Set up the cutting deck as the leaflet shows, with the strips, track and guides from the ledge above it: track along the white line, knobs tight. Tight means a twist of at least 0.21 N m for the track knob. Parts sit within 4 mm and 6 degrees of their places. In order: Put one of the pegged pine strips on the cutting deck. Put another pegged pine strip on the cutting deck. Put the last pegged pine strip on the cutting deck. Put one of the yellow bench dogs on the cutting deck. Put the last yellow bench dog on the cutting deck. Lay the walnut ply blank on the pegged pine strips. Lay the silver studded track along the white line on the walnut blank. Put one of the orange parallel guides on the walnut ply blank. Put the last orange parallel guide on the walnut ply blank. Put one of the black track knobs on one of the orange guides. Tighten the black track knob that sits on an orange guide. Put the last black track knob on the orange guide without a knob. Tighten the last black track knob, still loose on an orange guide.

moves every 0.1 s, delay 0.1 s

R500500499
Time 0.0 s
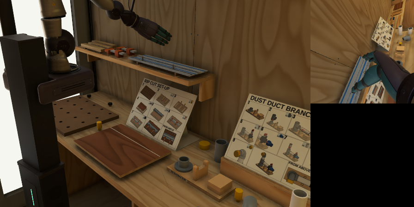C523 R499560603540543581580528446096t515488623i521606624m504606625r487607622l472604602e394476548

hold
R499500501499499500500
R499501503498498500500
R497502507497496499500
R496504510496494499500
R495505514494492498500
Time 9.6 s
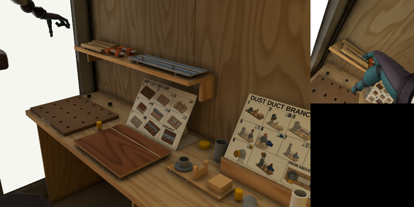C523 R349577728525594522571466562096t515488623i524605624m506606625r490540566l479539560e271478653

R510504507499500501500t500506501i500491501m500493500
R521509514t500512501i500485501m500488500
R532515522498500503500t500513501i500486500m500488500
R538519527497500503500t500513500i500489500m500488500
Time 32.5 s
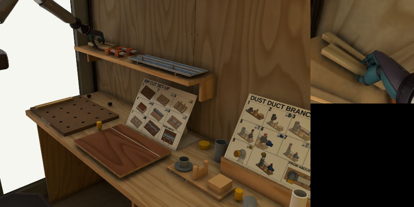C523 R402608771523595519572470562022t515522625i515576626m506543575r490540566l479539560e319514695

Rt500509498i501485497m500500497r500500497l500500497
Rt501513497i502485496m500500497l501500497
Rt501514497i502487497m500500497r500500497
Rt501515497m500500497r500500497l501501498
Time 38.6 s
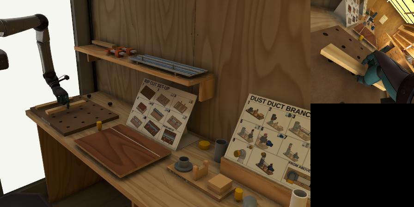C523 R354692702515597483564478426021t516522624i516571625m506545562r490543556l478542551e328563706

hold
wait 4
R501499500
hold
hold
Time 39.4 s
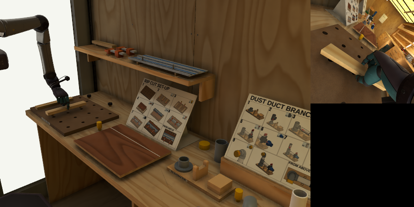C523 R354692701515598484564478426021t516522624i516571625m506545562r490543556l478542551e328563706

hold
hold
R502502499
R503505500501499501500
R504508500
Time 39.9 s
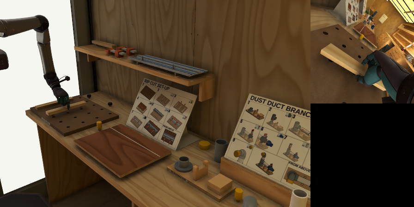C523 R354692702515598484564478426021t516522624i516571625m506545562r490543556l478542551e328563706

R503508500
R501508499
R500507499
R500507499
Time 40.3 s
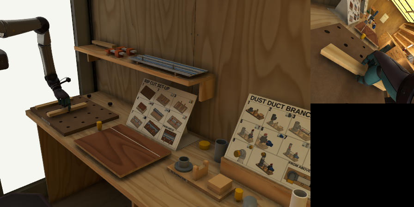C523 R355696702514598484564479426021t516522624i516571625m506545562r490543556l478542551e329566706

R500506499
R500505499
hold
hold
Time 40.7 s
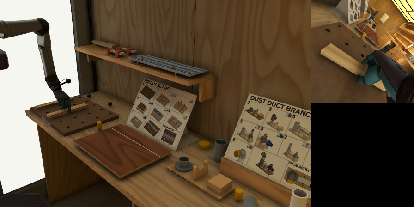C523 R355697702514598484564479426020t516523624i516571625m506545562r490543556l478542551e329568706

hold
Rt501510498i501489498
Rt500503499i500496499
Rt500499500i500501500
Rt500497500i500503500
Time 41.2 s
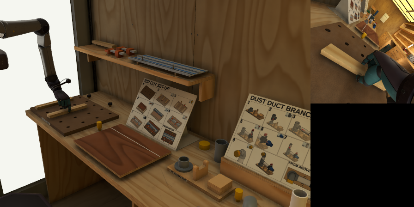C523 R355697702514598485564479426021t515523624i515572626m506545562r490543556l478542551e329568706

Rt500494500i500504500
Rt500488501i500509500m500499505r500498503l500499503
Rt500487501i500509500m500498507r500499503
Rt500486501i500505500m500499508r500498507l501498506
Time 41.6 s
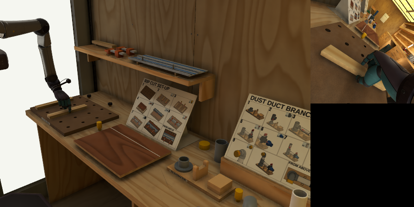C523 R355697702514598485564479426025t515521624i515577626m506545563r490543557l478541551e329568706

Rt500486500i500500499m500500506r500500504l500499503
Rt500486500i500499500m500500505r500500504
Rt500486500i500499500r500500502l500500502
Rt500487500
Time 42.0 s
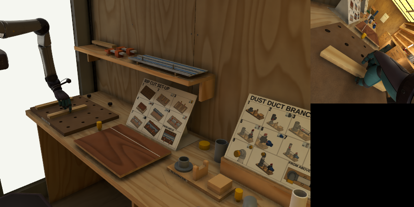C523 R355697702514598485564479426032t515515624i515581625m506544572r490541563l478539556e329567706

Rr500500502
Rt500488500r500499502l500500502
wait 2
R497491499499500500500l501500501
R496479500t500499501i500496500
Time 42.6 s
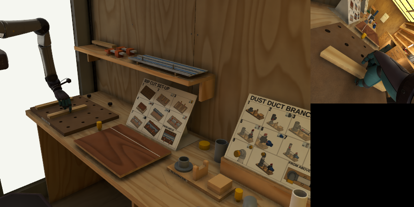C523 R356697702514598485564479426035t515512624i515581625m506543574r490540566l478539559e329567706

R497465502499499500500t500506500l501500500
R500455505499498499500t500515499i500492499m500500498r500500498l500500498
R503445511500495499500t500502500i500499500m500500501r499500500l500499500
R506438518500493499500t500499500m500500501e494445496
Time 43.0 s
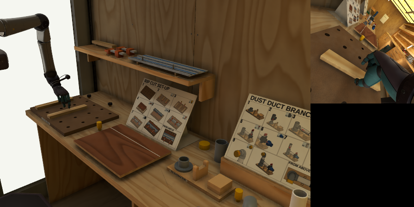C523 R355688703514598484565479427031t515514624i515577625m506543573r490540566l479539559e329559706

R507433524500491500500t500500501r500500501l500500501e491441494
R507431526499490500500t500503500
R507430526499489499500
R508430526500489499500
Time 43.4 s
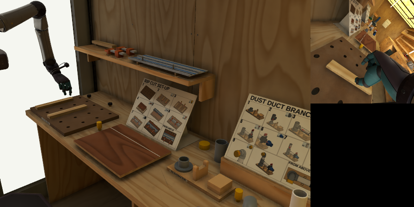C523 R357669710516598485571478433030t515515625i515577625m506543574r490540566l479539560e327541704

R508430527500487499500
R507430528500485499500
R505431529500483499500
R504432530500480498500
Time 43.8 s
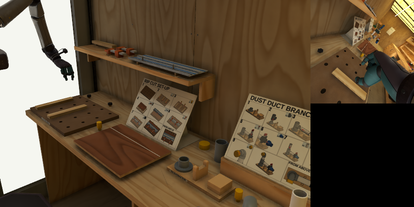C523 R360644720519597488580477445029t515516625i515577625m506543574r490540566l479539560e322520697

R503432531500478498500
R502433531500476498500
R502435532500475498500
R503437532500474498500
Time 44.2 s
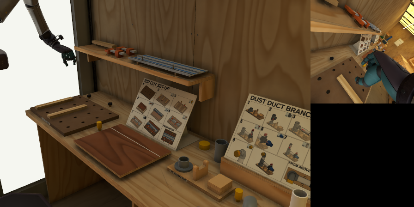C523 R361625729522597492590476463029t515516625i515577625m506543574r490540566l479539560e318509691

R506442533500474498500
R510448535500474498500
R517457538500474498500
R524466541500474498500
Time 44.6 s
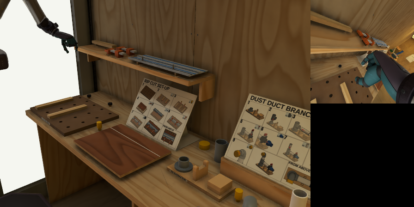C523 R363607740526597498596474489029t515516625i515577625m506543574r490540566l479539560e314499682

R530477544501475498500
R535486544501476498500
R539494545501477498500
R541498544501477498500
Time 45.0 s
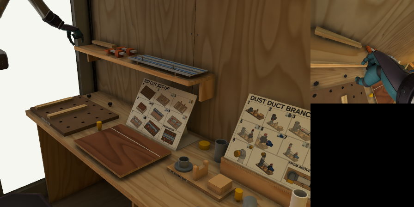C523 R373598756527596506594472519029t515516625i515577625m506543574r490540566l479539560e318499679

R542500544501478499500
R543501544501478499500
R543501544501478499500
R544502544501478498500
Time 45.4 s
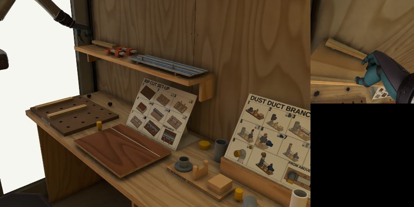C523 R386598771526596512587472541029t515516625i515577625m506543574r490540566l479539560e326507682

R543502544501478498500
R541502542501480498500
R531501530501485499500
hold
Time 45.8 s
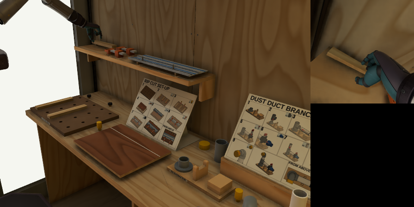C523 R399598785524596517574471560029t515516625i515577625m506543574r490540566l479539560e337520683

hold
hold
hold
hold
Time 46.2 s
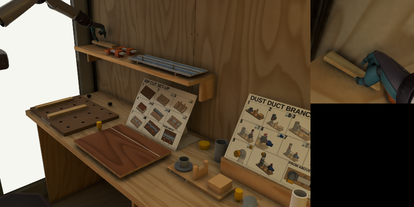C523 R402598788523595519571470563029t515516625i515577625m506543574r490540566l479539560e339522683

hold
hold
hold
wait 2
R505506499501501500500
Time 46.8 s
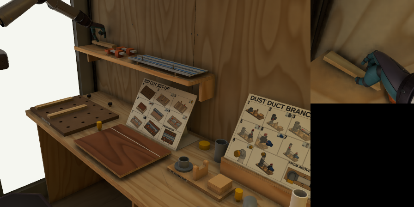C523 R402599788523595519571470563029t515516625i515577625m506543574r490540566l479539560e339522683

R509513500
R510518500
R508518500501500500500
R504517499
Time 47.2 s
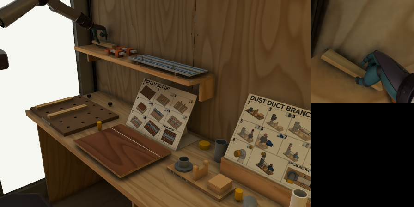C523 R404603788523595520572470563029t515516625i515577625m506543574r490540566l479539560e340525684

R501515498
R500511498
R500506498
hold
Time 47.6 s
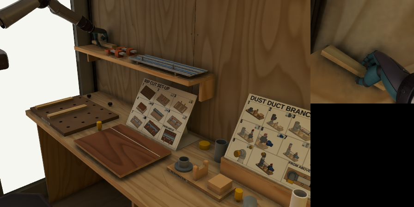C523 R405608788523595520572469563029t515516625i515577625m506543574r490540566l479539560e340528686

Rt500505500i500495500
hold
Rt500505500i500495500
Rt500504500i499500500
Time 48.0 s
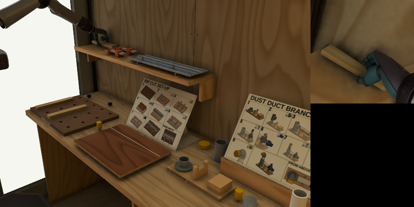C523 R405608788523595520572469563023t515520625i515574626m506543574r490540566l479539560e340528686

Rt499500500i500499500
Rt500505499i501493499m500500499r500500499l500500499
Rt501510498i502487498m500500497r500500497l501500497
Rt501514497i502484497
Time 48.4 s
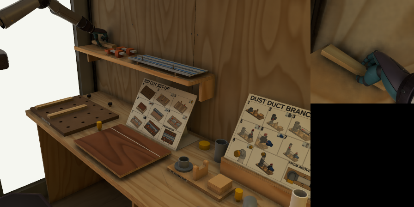C523 R405608788523595520572469563021t515521624i515573625m506543574r490540566l478539559e340528686

Ri501486497m500500497r500500497l501501497
R499499498t501515497i501485497m500500497r500500497l501500497
Rm500500497l500500498
R499498498m500500497r500500497l500500498
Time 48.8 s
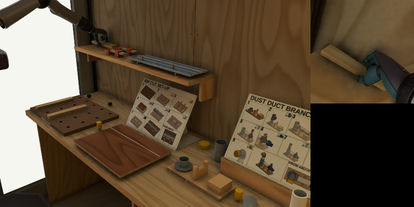C523 R405608788523595520572469562020t515522624i515571625m506543570r490540561l479539555e340528686

R499493498m500500497r500500497l500500498
R498485497
R494474493m500500497r500501498l500501498
R491467490e492475490
